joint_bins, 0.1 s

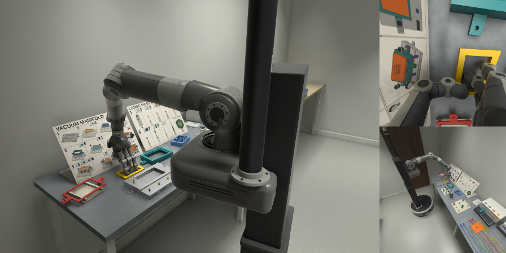R joints -1 78 -39 66 -111 -59 -19, 708 -229 826, 4 -1 -100, -98 20 -4, 9, tips 0 31 127, 30 90 178, 0 63 178, -30 90 178. Torso joints 882. Base. Camera -165 668 1467, 42 -84 -34, -89 -45 -1

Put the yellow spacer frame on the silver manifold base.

128 128 128 128 128 128 128 0 128 128 128 128 128 128 128 121 128 128 128 128 128 128 128 128
